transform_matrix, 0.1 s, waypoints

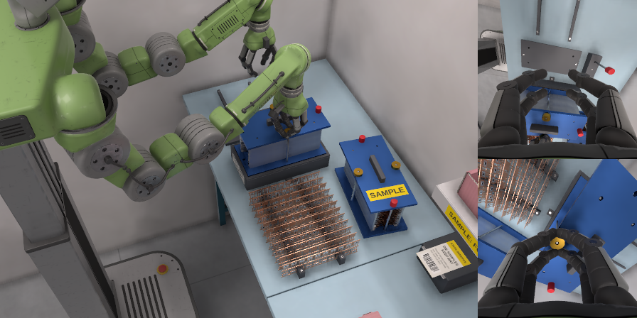R 594 -34 201, 0 0 -100, -55 84 0, 0, tips 19 -6 146, 18 5 146, -18 6 146, -18 -5 146. L 600 219 236, 0 -1 -100, 99 16 0, 32, tips 19 24 147, 18 -24 146, -18 -24 146, -18 23 147. Base. Camera 147 -971 1278, 19 62 -76, 94 -33 -3
right matrix: -0.838 -0.546 0.002 0.594 -0.546 0.838 -0.002 -0.034 0.000 -0.003 -1.000 0.201; gripper: 0.000; thumb: 0.019 -0.006 0.146; index: 0.018 0.005 0.146; middle: -0.018 0.006 0.146; ring: -0.018 -0.005 0.146
left matrix: -0.159 0.987 -0.001 0.600 0.987 0.159 -0.006 0.219 -0.006 -0.002 -1.000 0.236; gripper: 0.032; thumb: 0.019 0.024 0.147; index: 0.018 -0.024 0.146; middle: -0.018 -0.024 0.146; ring: -0.018 0.023 0.147
base: 0.000 0.000 0.000

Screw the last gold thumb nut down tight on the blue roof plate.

right matrix: -0.921 0.389 -0.002 0.594 0.389 0.921 -0.004 -0.033 0.001 -0.004 -1.000 0.201; gripper: 0.001; thumb: 0.019 0.007 0.140; index: 0.018 -0.013 0.136; middle: -0.018 -0.013 0.136; ring: -0.018 0.013 0.136
left matrix: -0.160 0.987 -0.001 0.600 0.987 0.160 -0.008 0.219 -0.008 -0.003 -1.000 0.236; thumb: 0.019 0.025 0.146; ring: -0.018 0.023 0.146
base: -0.001 0.000 0.000
